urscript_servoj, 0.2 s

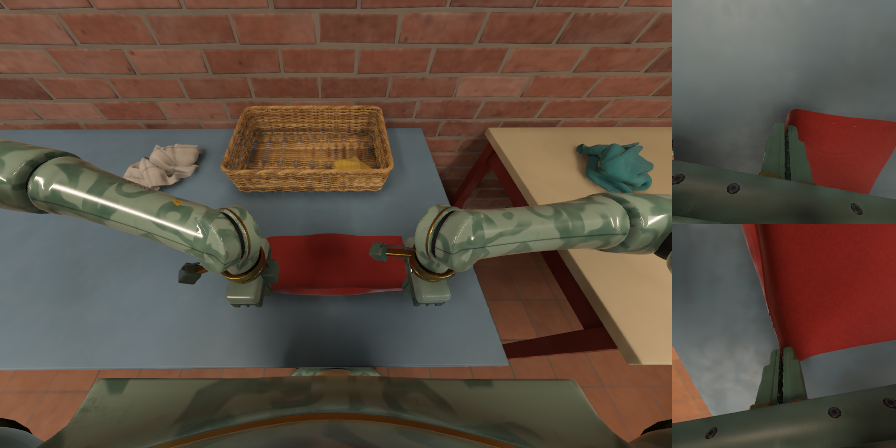R joints 81 45 -97 138 99 -105 36, 314 -152 34, -1 0 -100, 100 2 -1, 2. L joints 101 39 -118 137 94 -85 37, 312 148 33, -1 0 -100, 100 1 -1, 2. Torso joints 275. Base. Head 0 56. Camera 163 0 498, 56 0 -83, 0 -100 0
servoj([1.4158, 0.7773, -1.6921, 2.3999, 1.7326, -1.8285, 0.6368]) # right
rq_move(250) # right
servoj([1.7573, 0.6775, -2.0576, 2.3991, 1.6459, -1.4807, 0.6407]) # left
rq_move(250) # left
set_torso([0.275])
set_base([0.000, 0.000, 0.0000])
set_head([0.0014, 0.9775])

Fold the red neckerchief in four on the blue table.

servoj([1.3879, 0.7777, -1.7083, 2.4118, 1.6915, -1.8239, 0.6504]) # right
rq_move(253) # right
servoj([1.7292, 0.6715, -2.0728, 2.4113, 1.6013, -1.4812, 0.6711]) # left
rq_move(253) # left
set_base([0.000, 0.000, 0.0006])
